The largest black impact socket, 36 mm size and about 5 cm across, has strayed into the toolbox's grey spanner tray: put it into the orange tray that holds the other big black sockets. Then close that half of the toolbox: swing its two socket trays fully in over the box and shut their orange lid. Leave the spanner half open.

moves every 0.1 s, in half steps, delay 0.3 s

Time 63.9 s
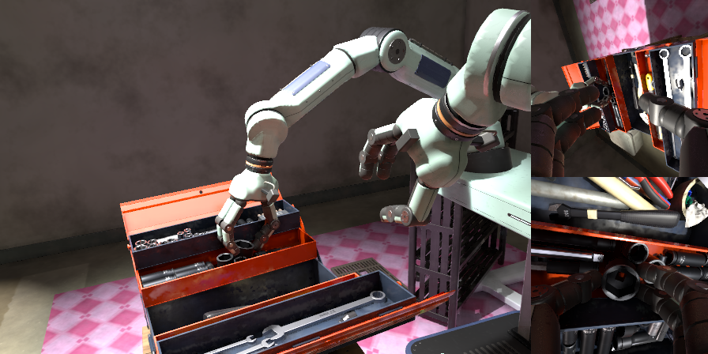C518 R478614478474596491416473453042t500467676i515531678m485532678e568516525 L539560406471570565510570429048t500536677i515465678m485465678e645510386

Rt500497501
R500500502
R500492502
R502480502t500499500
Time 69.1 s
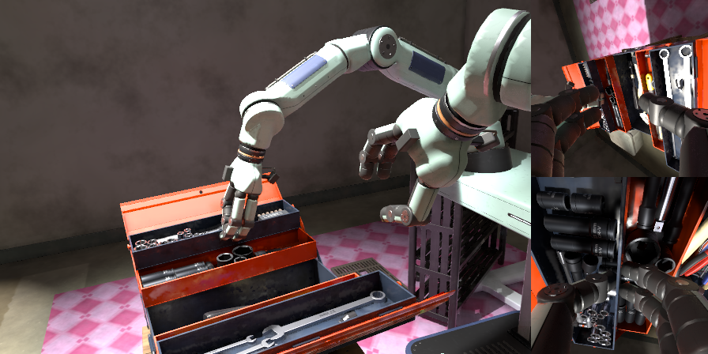C518 R469607482465594496538511408001t500486677i515510678m485509678e564516532 L539560406471570565510570429048t500536677i515465678m485465678e645510386

R519490456498498500500i500488495m500488494
R522482448i500487494m500487494
R525474438
R529468430m500492496
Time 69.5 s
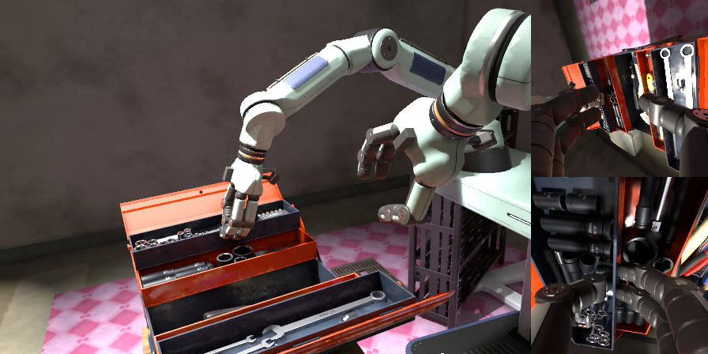C518 R470607481465594498537512408000t500483678i515503675m485503675e565517530 L539560407471570565510570429048t500536677i515465678m485465678e644510386

R532468421
R532476421
R531488427i500493496
R525502438
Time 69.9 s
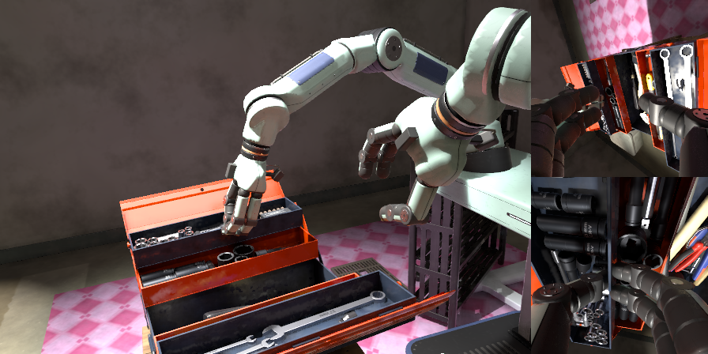C518 R472603475465593497537511408000t500480679i515500673m485499673e567517528 L539560406471570565510570429048t500536677i515465678m485465678e645510386

R518512452t500530485i500490495m500490495
R514518467t500528486i500488495
R507520481i500485493m500486493
R503522492 L498502504
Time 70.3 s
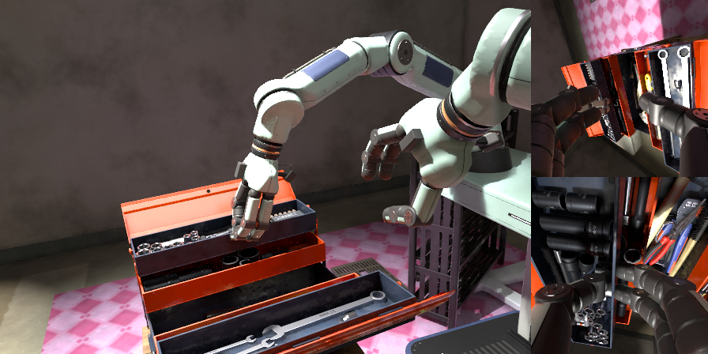C518 R479600458465593496539510408000t500485678i515505674m485503674e571520518 L540560405471570565510570430048t500536677i515465678m485465678e645510386

R500524500t500523487m500483492 L498502504
R496524504t500524486i500485494m500485494
R495524510
R491524515
